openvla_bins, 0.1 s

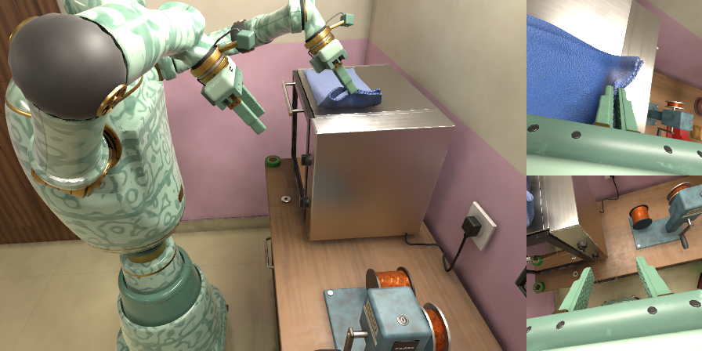R -11 -113 652, 62 62 48, 3 59 -80, 61. L 215 -215 811, 61 74 28, 3 33 -95, 5. Camera 1557, -4 -80 -60

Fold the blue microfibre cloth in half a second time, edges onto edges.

128 128 128 128 128 128 141 128 119 132 113 129 128 0
